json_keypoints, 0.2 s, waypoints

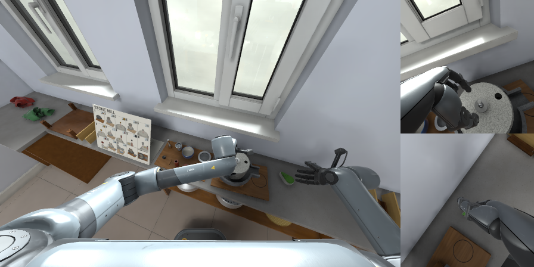R 407 -455 180, 50 64 -58, 1 -68 -73, 9, tips 71 87 86, 30 109 119, 6 116 126, -18 110 120. L 467 -163 210, -12 -26 -96, -98 18 7, 29, tips 16 -16 123, 26 -78 125, 6 -44 72, -13 -41 64. Base. Head 0 50. Camera 127 0 782, 64 0 -77, 0 -100 0
{"right": {"points": [346.7, -531.9, 250.0, 406.4, -445.1, 190.6, 406.7, -464.9, 169.2], "thumb": [70.6, 87.2, 85.7], "index": [29.5, 109.5, 119.1], "middle": [5.6, 116.2, 126.2], "ring": [-18.3, 109.7, 120.5]}, "left": {"points": [481.7, -131.9, 324.6, 443.5, -158.9, 211.4, 491.3, -167.5, 207.8], "thumb": [16.4, -15.6, 123.3], "index": [26.4, -78.1, 124.9], "middle": [5.6, -43.5, 72.2], "ring": [-13.2, -40.6, 63.7]}, "base": [0.0, 0.0, 0.000], "head": [0.002, 0.873]}

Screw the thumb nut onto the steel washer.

{"right": {"points": [346.7, -531.7, 250.1, 406.4, -445.2, 190.4, 406.7, -464.5, 169.5], "thumb": [70.8, 87.1, 85.7], "index": [29.4, 108.9, 119.2], "middle": [5.6, 116.4, 126.1], "ring": [-18.5, 108.8, 120.6]}, "left": {"points": [483.2, -120.9, 343.6, 445.9, -148.7, 230.4, 493.4, -157.3, 227.1], "thumb": [16.5, -15.5, 123.3], "index": [26.3, -77.0, 124.9], "middle": [5.6, -43.7, 74.0], "ring": [-13.3, -40.4, 65.6]}, "head": [0.005, 0.872]}
